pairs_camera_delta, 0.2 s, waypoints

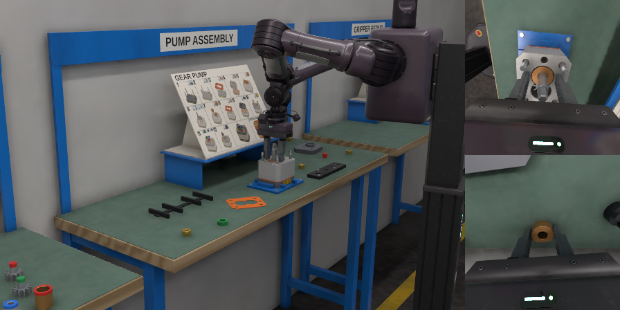R 173 -48 2417, -15 93 34, -53 21 -82, 38. L 140 7 1903, -1 97 25, -79 -16 59, 45. Base. Camera 1444, 1 -97 -26

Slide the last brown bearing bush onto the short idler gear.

R: position x=+0 y=+0 z=+0 rotation rx=+0.1 ry=+0.0 rz=-0.1 grip=-16 | L: position x=+0 y=-1 z=-1 rotation rx=+0.2 ry=+0.1 rz=-0.3 | base forward=+0 left=+0 turn_left=+0.0
